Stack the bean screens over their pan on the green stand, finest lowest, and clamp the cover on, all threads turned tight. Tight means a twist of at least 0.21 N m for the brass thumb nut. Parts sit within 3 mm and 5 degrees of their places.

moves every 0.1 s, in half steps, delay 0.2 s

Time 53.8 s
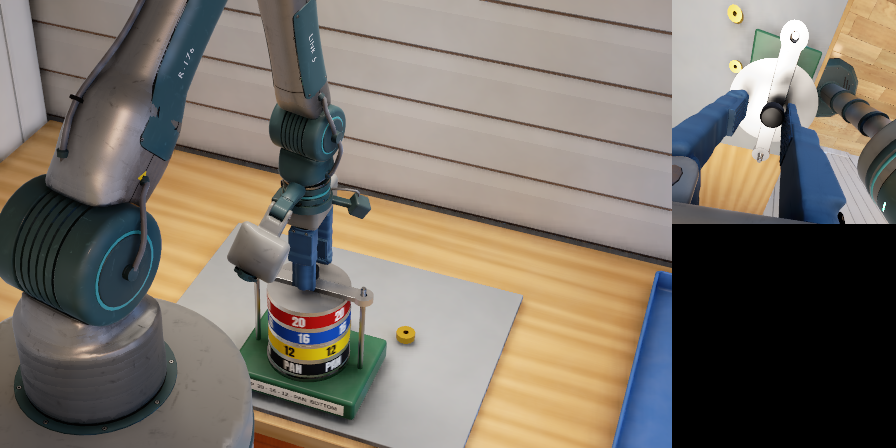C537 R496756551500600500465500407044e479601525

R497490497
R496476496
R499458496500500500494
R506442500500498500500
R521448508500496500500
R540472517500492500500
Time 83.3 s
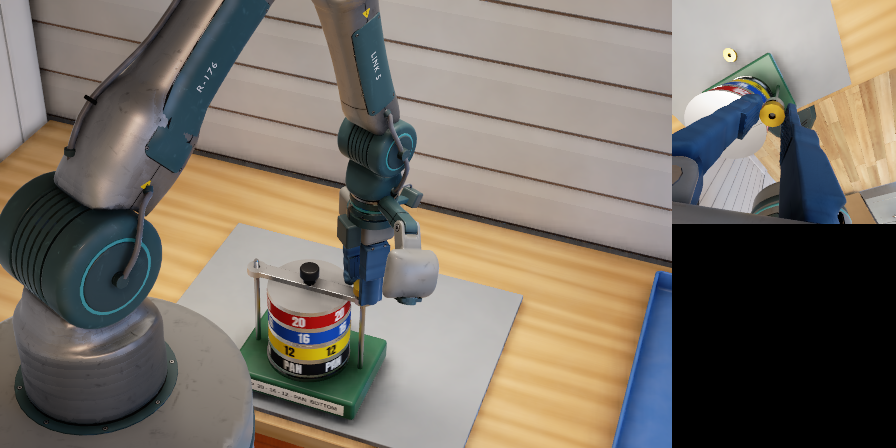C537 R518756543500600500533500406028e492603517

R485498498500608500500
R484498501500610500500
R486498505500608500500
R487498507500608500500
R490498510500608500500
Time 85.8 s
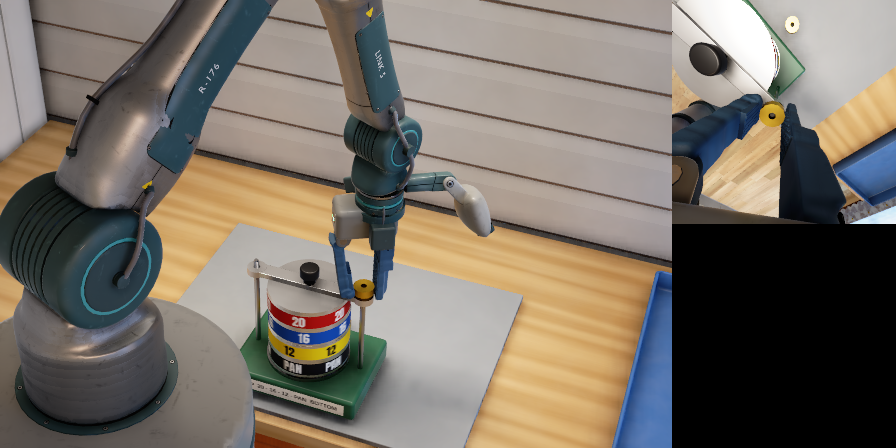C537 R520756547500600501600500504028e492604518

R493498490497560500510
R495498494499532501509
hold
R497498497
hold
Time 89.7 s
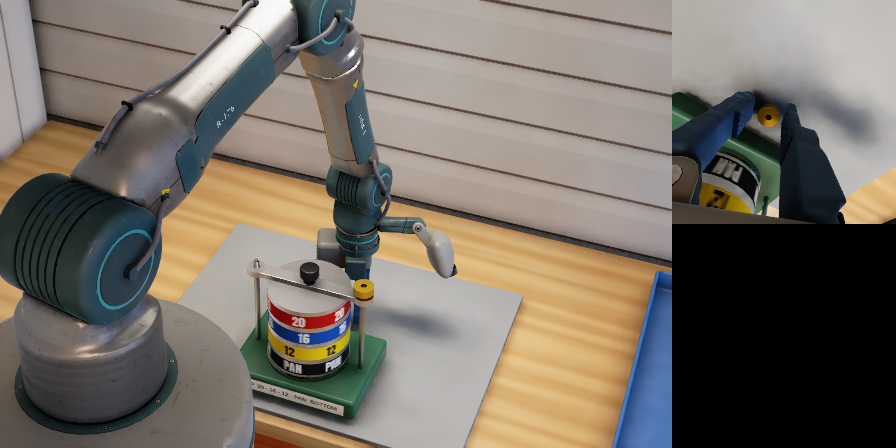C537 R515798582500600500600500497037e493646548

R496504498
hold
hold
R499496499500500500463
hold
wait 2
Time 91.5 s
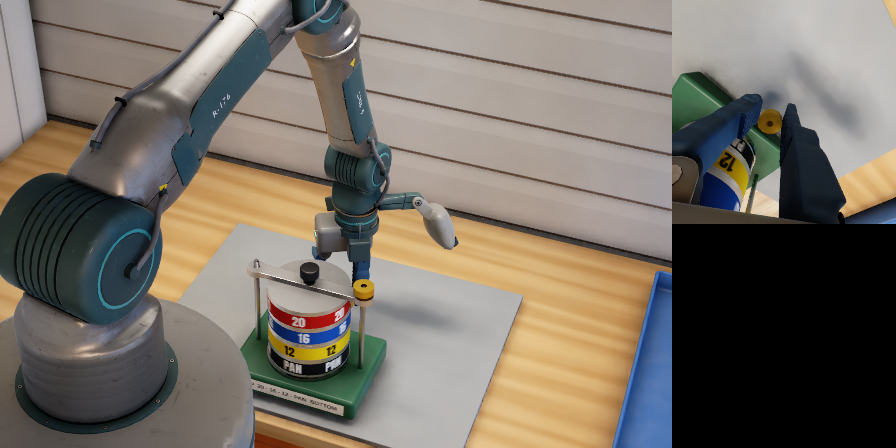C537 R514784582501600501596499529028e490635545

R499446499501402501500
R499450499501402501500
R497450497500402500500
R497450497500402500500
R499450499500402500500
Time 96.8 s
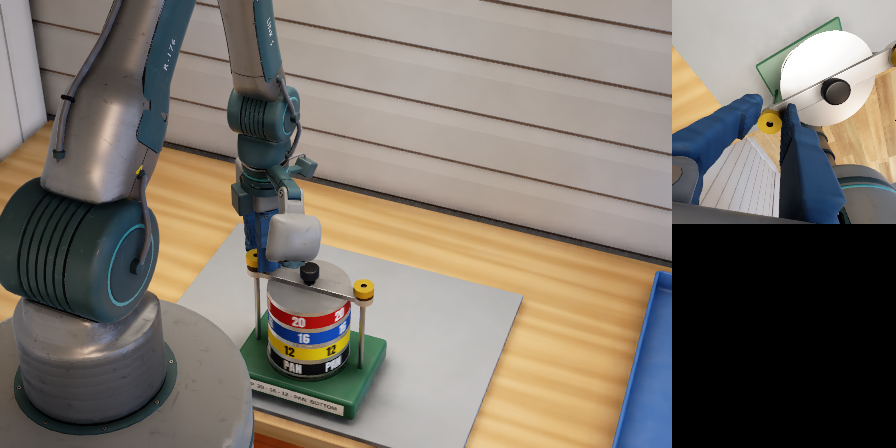C537 R482755559501600500523500403028e468600529

R480500494501610501500
R479500498501608501500
R480500502501608501500
R481500506501610501500
R481500509501610501500
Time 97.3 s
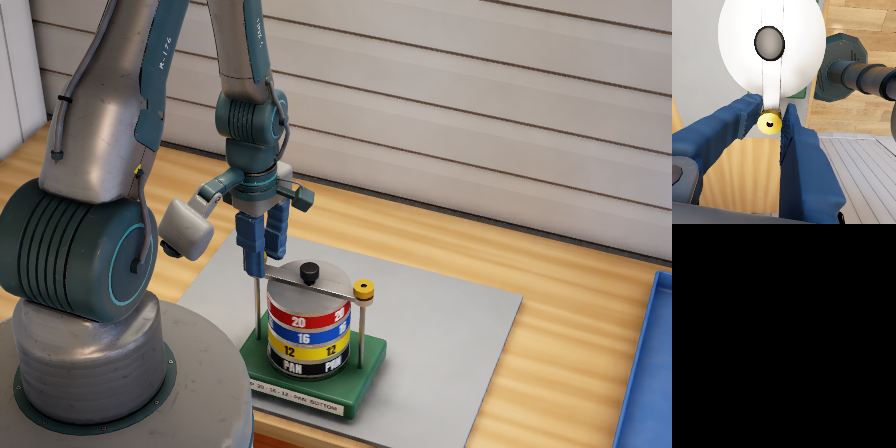C537 R478755557501600500428500431028e466600530

R484500512503608500500
R488500514501608499500
R491500517501610499500
R495500518501610499500
R499498517501610499500
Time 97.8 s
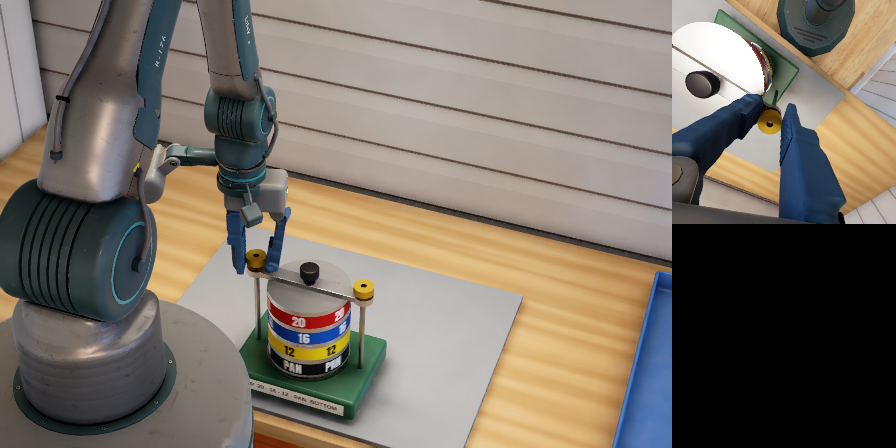C537 R474755560500600499404500526028e463600531

R504498516501610499500
R508498514501608499500
R509498513500608497500
R512498510500610497500
R515498508500610497500
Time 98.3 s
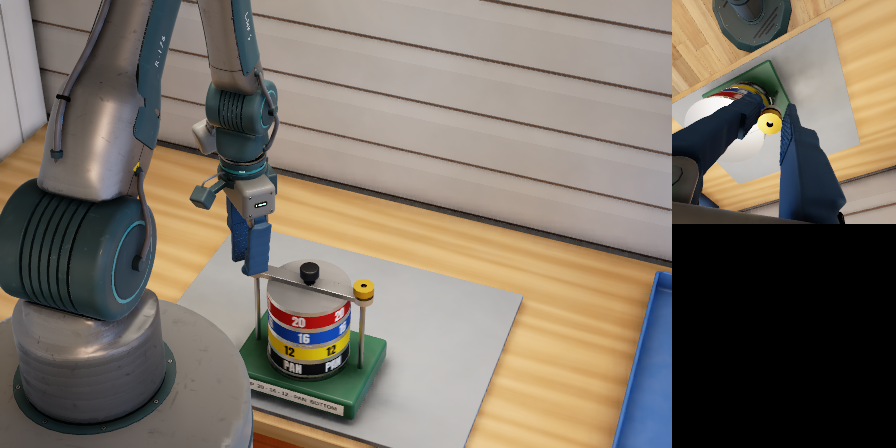C537 R474755564499600500464500593028e464601532

R517498503499608499500
R517498501497608497500
R517498495497608497500
R517498492499608499500
R515498489499608499500
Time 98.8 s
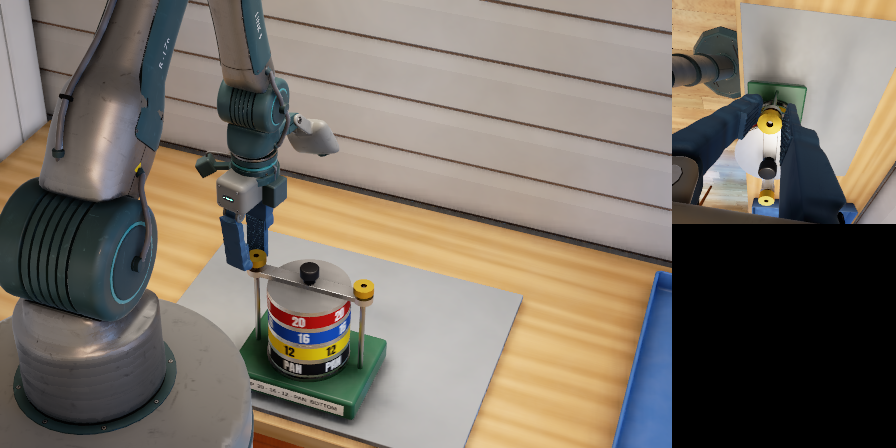C537 R478755566499600501562500579028e466602532

R512498486497604500500
R509498486497584500500
R503498489497560500500
R500498492497530500500
R499498496500510500500
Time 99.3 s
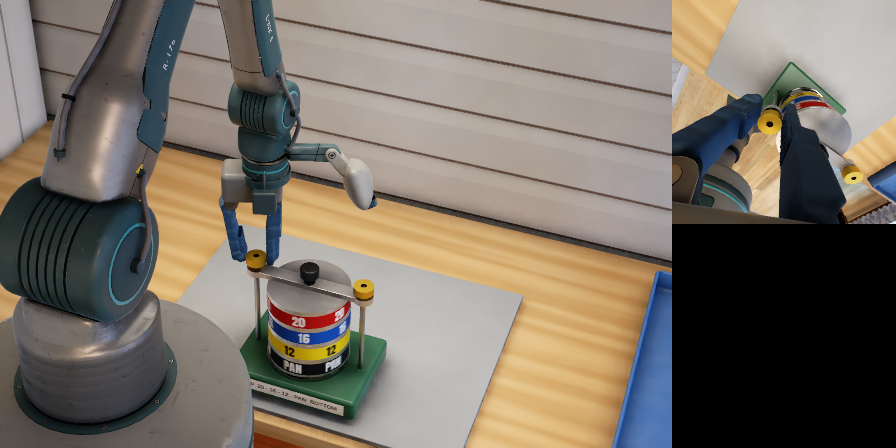C537 R482755564500600501599500490028e468602531

hold
hold
R497498497500498500510
R497498497500498500509
hold
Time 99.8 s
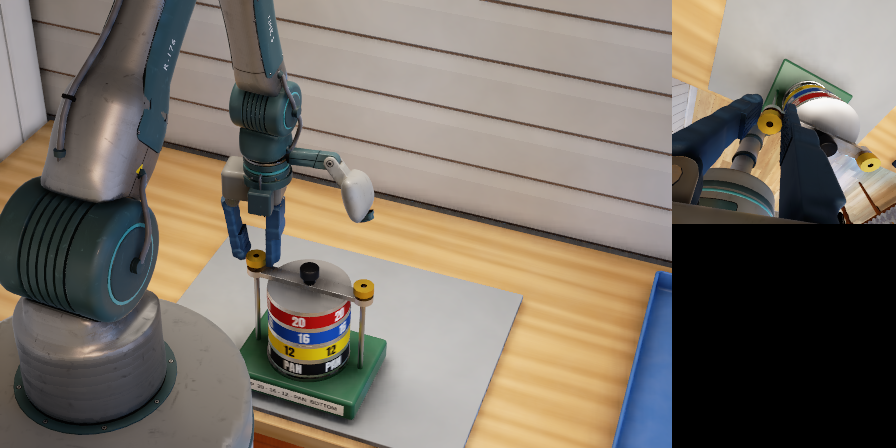C537 R482755564500600501598500481028e468602531

hold
R497498497
R499498499500496500500
R500498497500488500500
R499496501500468500500
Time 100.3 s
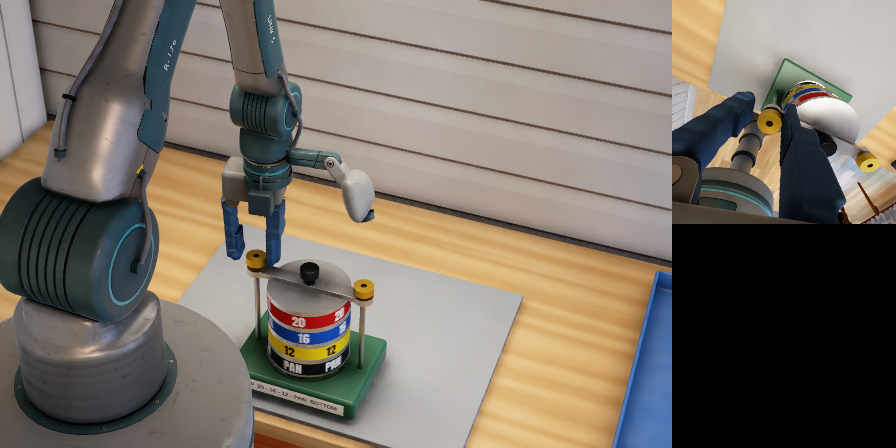C537 R482755563500600500598500483037e468602531

R494496505500446500500
R488498508500420500500
R487498507500402500500
R486498505500394500500
R483498502501392501500
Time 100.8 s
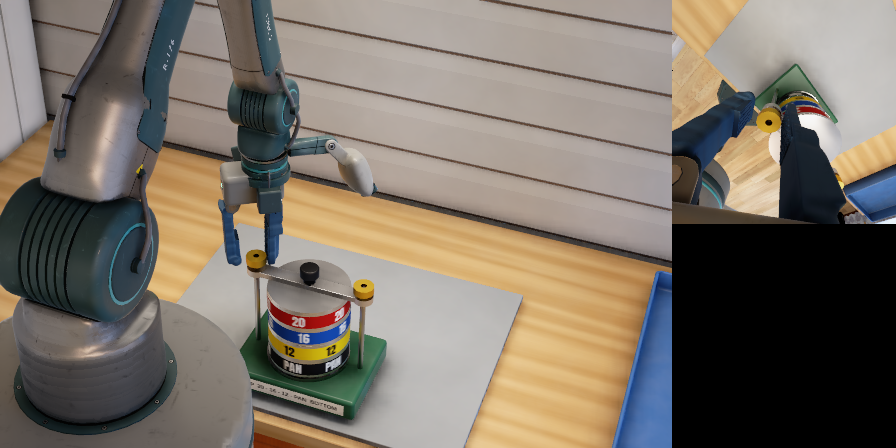C537 R481755565500600500595500532037e468602532

R482498501501392501500
R483496499501392501500
R485496495501392501500
R483498491501392501500
R485498489501392501500
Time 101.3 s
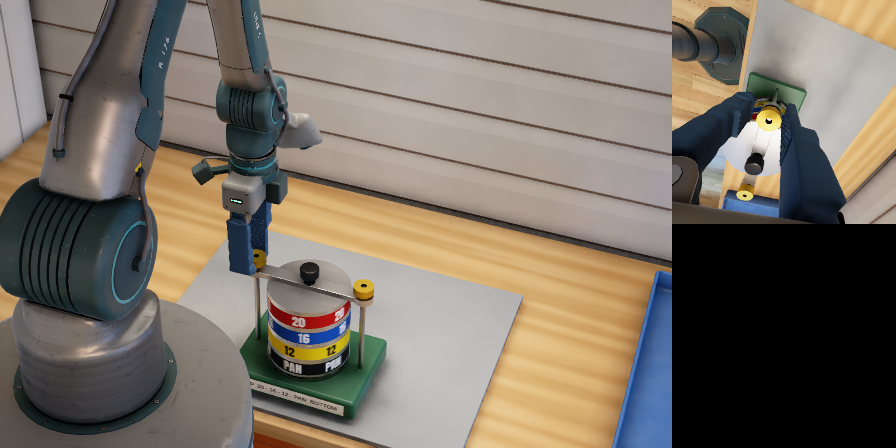C537 R477755566500600500523500597037e465602533

R488498490500392500500
R491498487500394500500
R492498483501394501500
R495498483500392503500
R498498483499392501500
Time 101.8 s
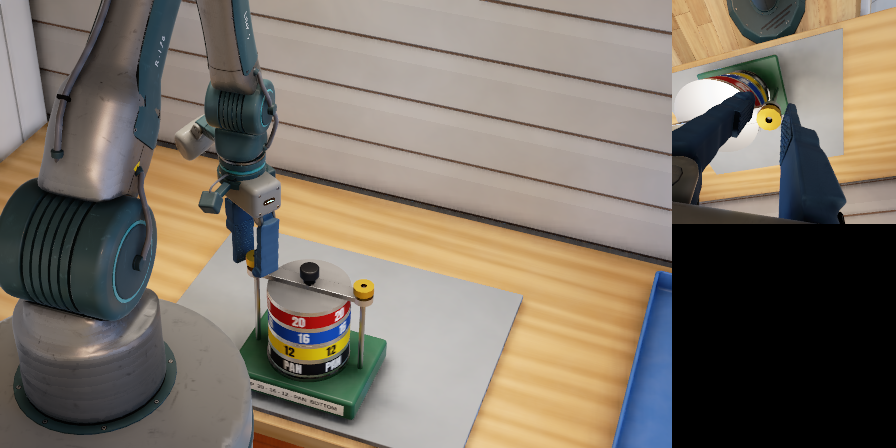C537 R474755563500600501422500563037e463601532

R501498486500392500500
R503498486500392500500
R505498485500392500500
R506498486500392500500
R509496489500392500500
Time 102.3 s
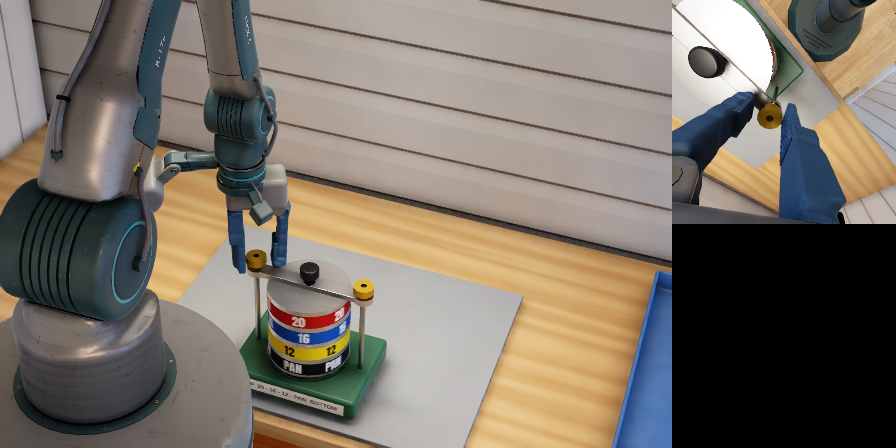C537 R475755559500600500406500466037e464600531

R510496490499392501500
R512498492499392501500
R512498495500392500500
R511498498500392500500
R511498500500392500500
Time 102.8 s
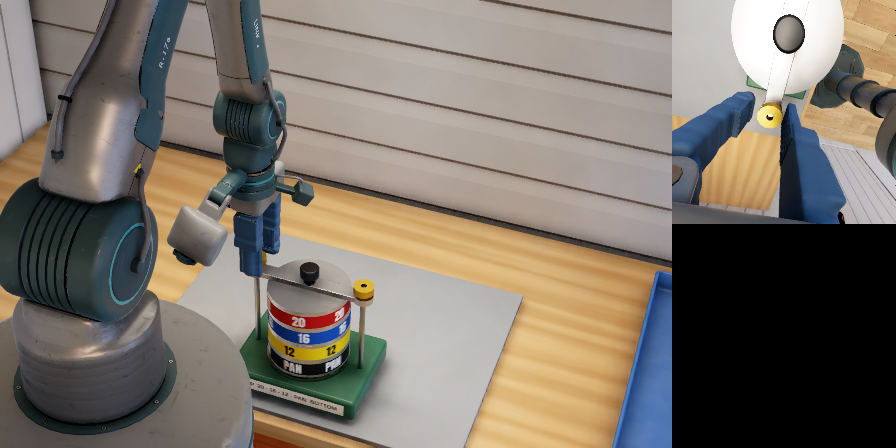C537 R478755557500600500480500402037e467600530

R511498503501392499500
R510498505501396499500
R505498506500410500500
R503498506500432500486
R500498503501464499500
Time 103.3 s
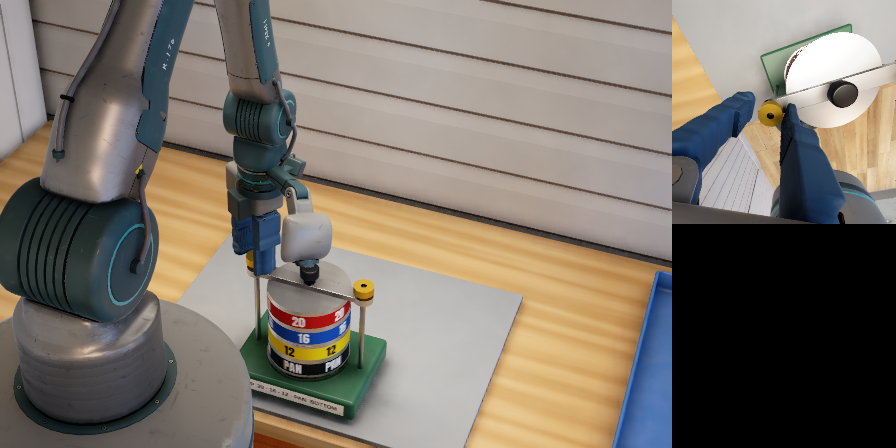C537 R481755559500600500570500428037e468601530

R499496499501488499500
R497496497
R497496497500504500500
R495496494500524500493
R493496493500546500504
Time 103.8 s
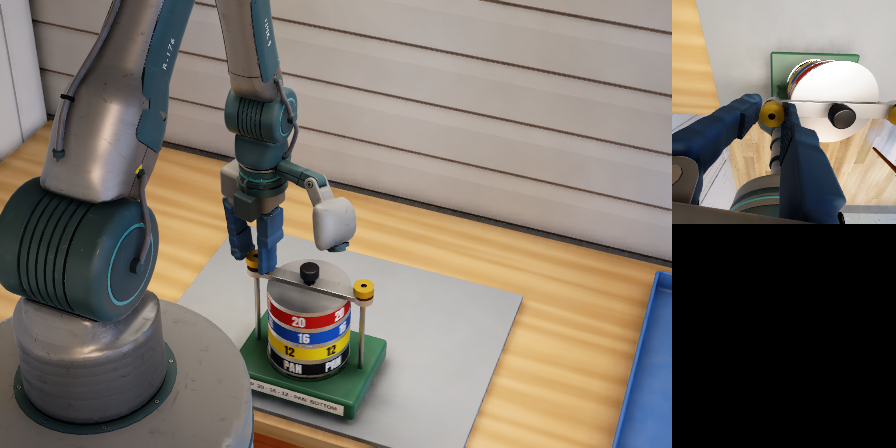C537 R481755559500600500580500440029e468601530

R489496491500574500500
R486498491500598500500
R485498492500606500500
R485498495499608501500
R483498499500610503500
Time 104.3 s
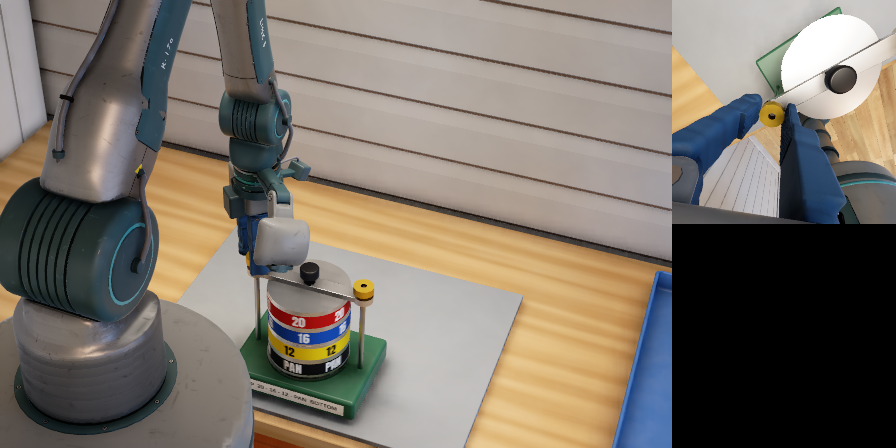C537 R479755558501600500520500402029e467600530

R484498501501610501500
R486498505500608500500
R487496507500608500500
R490496510501608501500
R491496511501608501500
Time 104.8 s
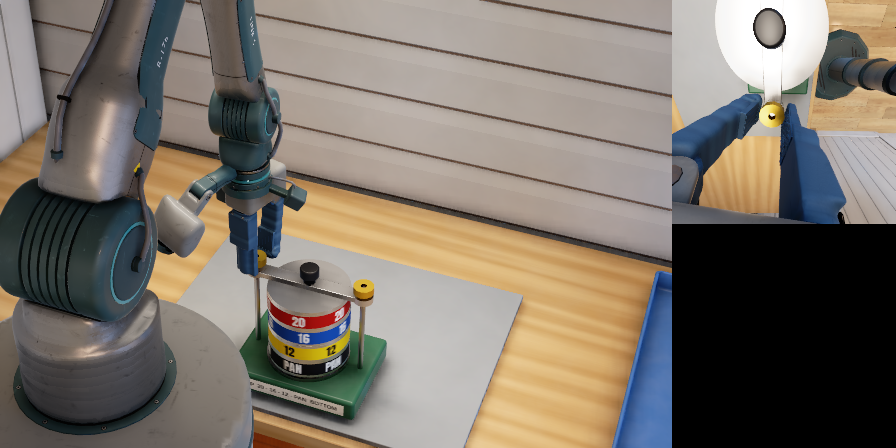C537 R476755559501600499426500433028e464600531

R494498511503610500500
R498498513501608499500
R501496513501608499500
R502496511501608499500
R507496510501608499500
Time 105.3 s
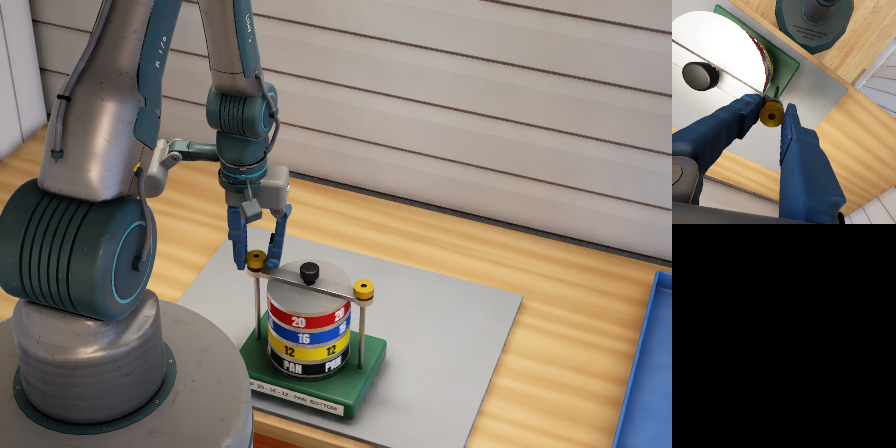C537 R475755562500600499402500519028e464601532

R508496509501608499500
R511498506500608497500
R511498503500608497500
R513496499500608497500
R513496496499608496500
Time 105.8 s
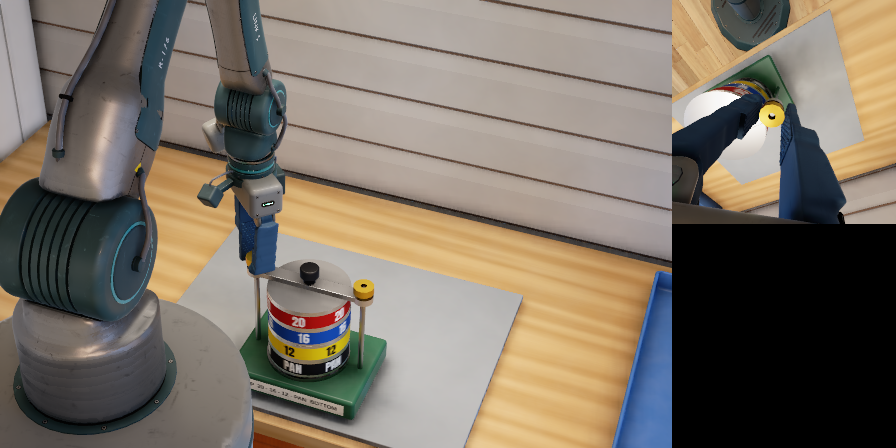C537 R477755565499600500476500597028e466602532

R513496493499608496500
R512496492499608499500
R509496489499610499500
R508496488499610499500
R505496485497608500500
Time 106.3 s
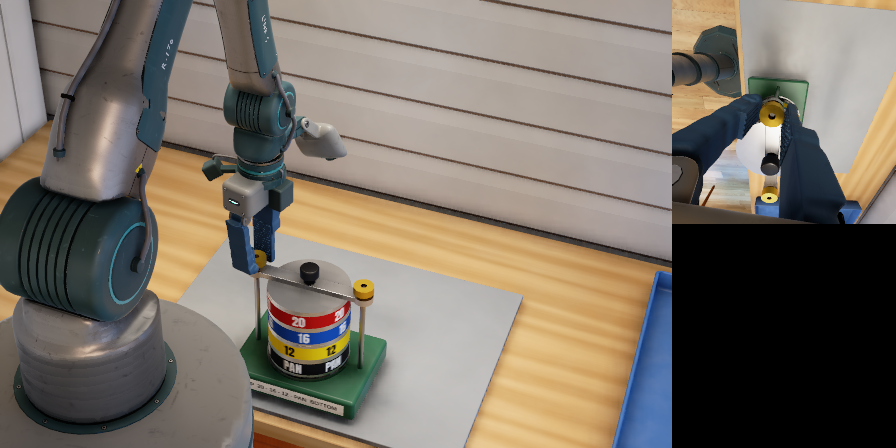C537 R480755564499600501564500577028e467602532

R502496485497604500500
R501496486497584500500
R498496489499560501510
R499496493500532500509
hold
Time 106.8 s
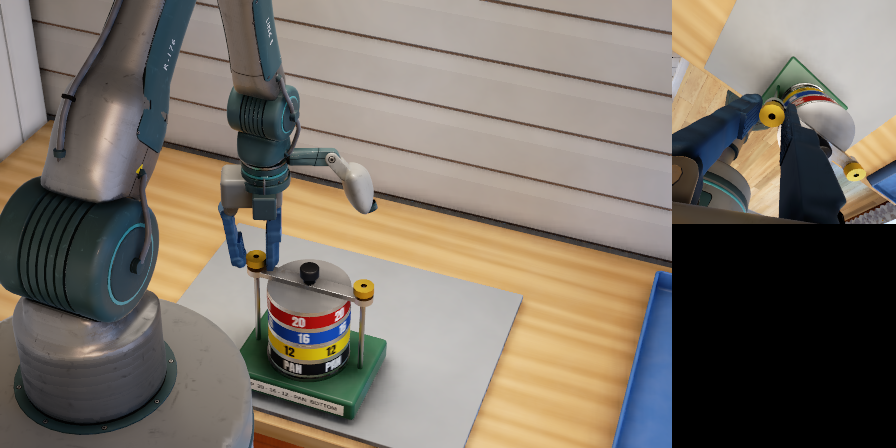C537 R482755561500600501600500493029e469601531

R496498498
hold
hold
hold
hold
R499498499500496500500
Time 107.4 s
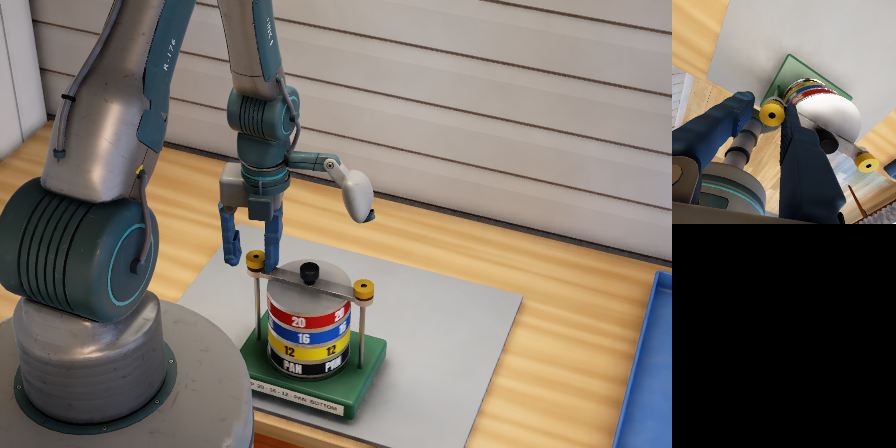C537 R482755561500600500599500489037e468601530

R501498499500488500500
R501498501500466500500
R498498507500440500500
R494498511500414500500
R492496512500396500500
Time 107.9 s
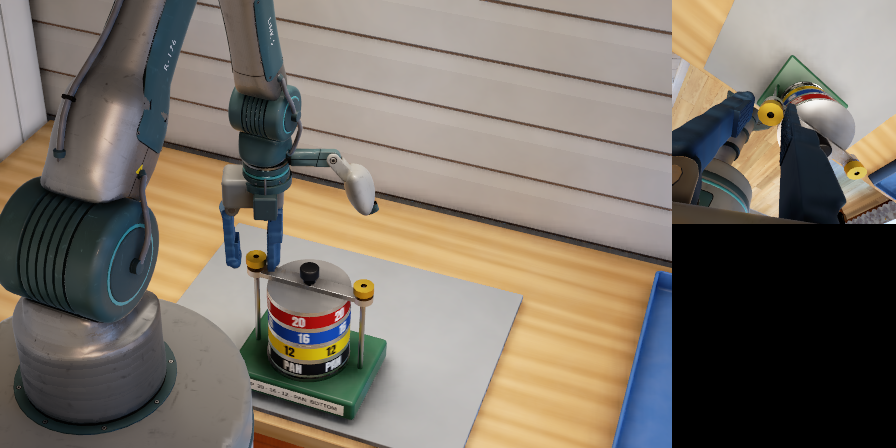C537 R482755562500600500599500515037e469602531

R491496511501388501500
R488498508501386501500
R484498506501386501500
R481498504501386501500
R483498499501386501500
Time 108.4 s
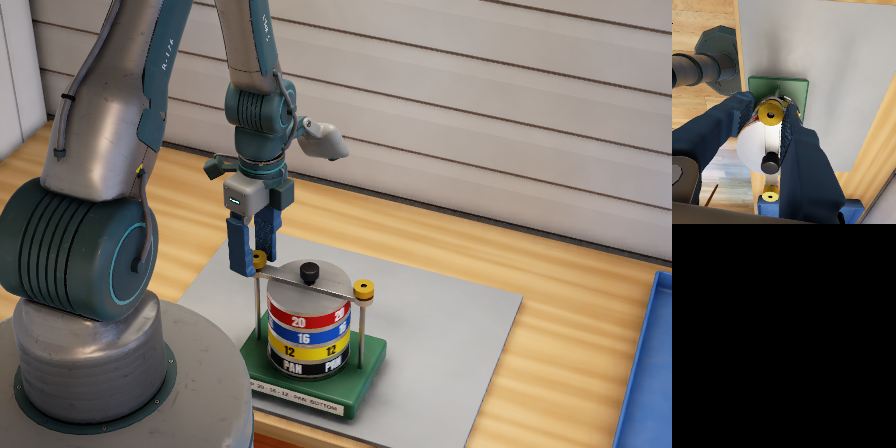C537 R480755565500600500547500588037e467602532

R483496497501386501500
R483496494501386501500
R485498489500386500500
R488498487500386500500
R489498485501386501500
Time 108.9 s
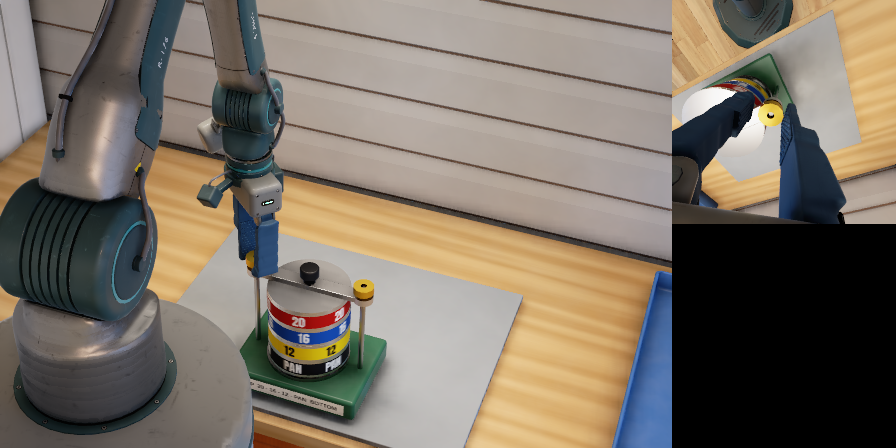C537 R475755565500600500436500576037e464602533

R492498483501386501500
R496498481500386500500
R499498482499386501500
R502498485499386501500
R506498486500386500500
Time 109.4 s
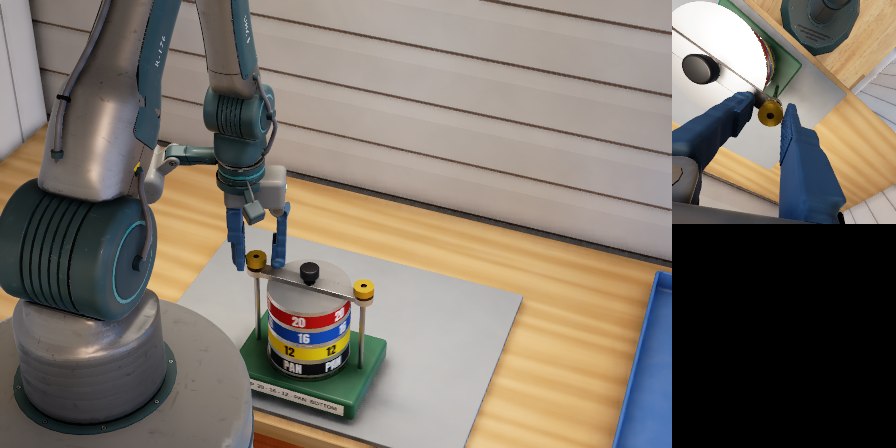C537 R474755561500600500402500479037e464601531

R508498485500386500500
R510498488500386500500
R513498491500384500500
R514498495500384500500
R514496498500386500500
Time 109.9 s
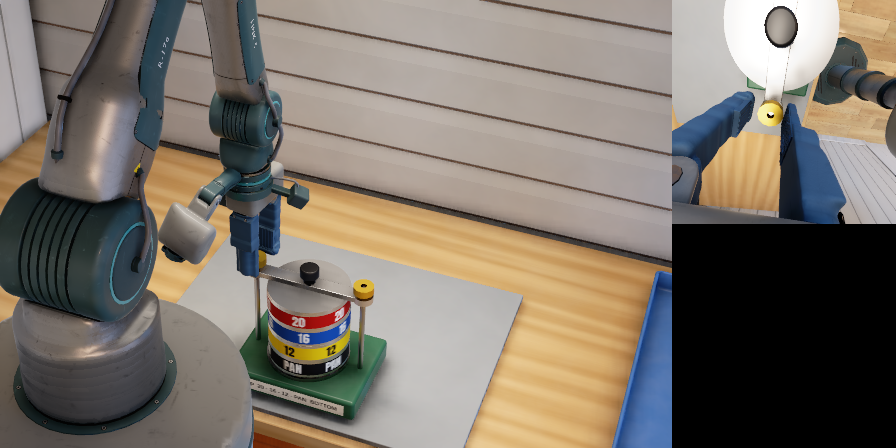C537 R477755558500600501473500404037e466600530

R514496501500386500500
R513498502500388500500
R508498506500404500500
R504498507501428499485
R500498503501460499500
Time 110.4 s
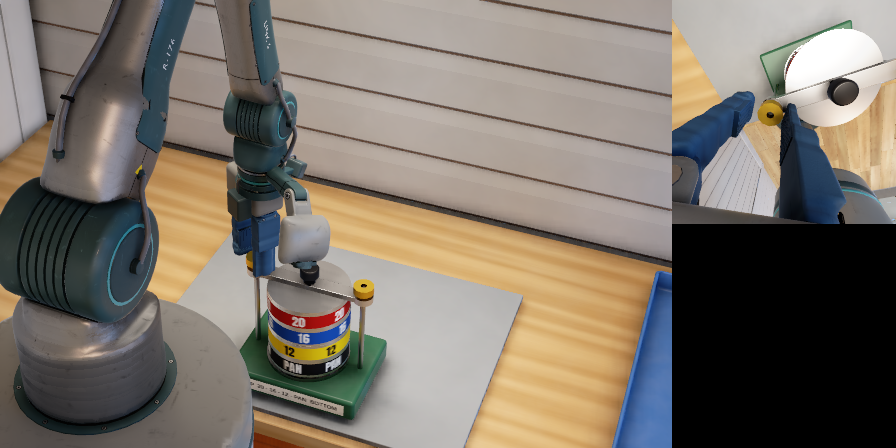C537 R481755558499600500563500422037e468601530

R497498500
hold
R497498497500504500500
R496498496500522500494
R495498494500546500500
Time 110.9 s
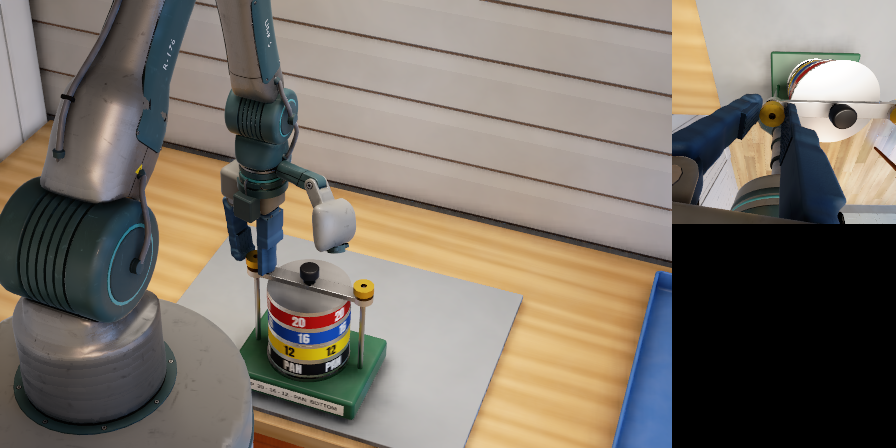C537 R481755559500600500580500440028e468601530

R490498493500574500500
R488498492500598500500
R486498494500606500500
R485498495500608500500
R485498498500610500500
